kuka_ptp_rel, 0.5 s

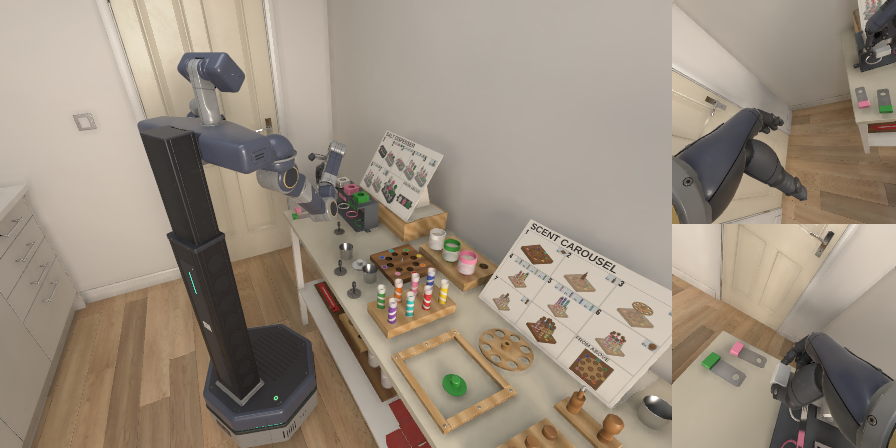R joints -3 47 -19 71 43 -88 -28, 548 25 149, -13 8 -99, 51 86 1, 17, tips 15 25 124, 16 69 125, 6 45 63, -10 43 55, -22 42 51. L joints -95 -66 142 122 77 -111 16, 352 369 325, 0 0 -100, -100 0 0, 96, tips 15 12 123, 21 -106 124, 4 -106 125, -13 -107 122, -28 -104 102. Torso joints 601. Base. Camera -565 -930 803, 68 53 -51, 60 -80 -4

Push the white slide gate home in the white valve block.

R: PTP_REL {A1 0.18, A2 0.51, A3 0.16, A4 -0.88, A5 0.19, A6 0.08, A7 -0.57}
R: GRIP(2.2)
